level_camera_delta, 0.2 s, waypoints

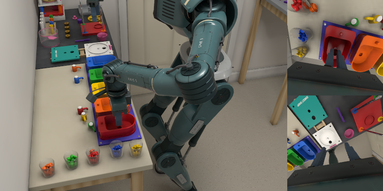R -226 632 1383, 0 100 0, 7 0 100, 60. L -89 748 789, 0 100 0, -23 0 97, 11. Base. Camera 801, 0 63 78, 100 0 0

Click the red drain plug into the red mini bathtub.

R500500500 L500509499500500500489 B500500500
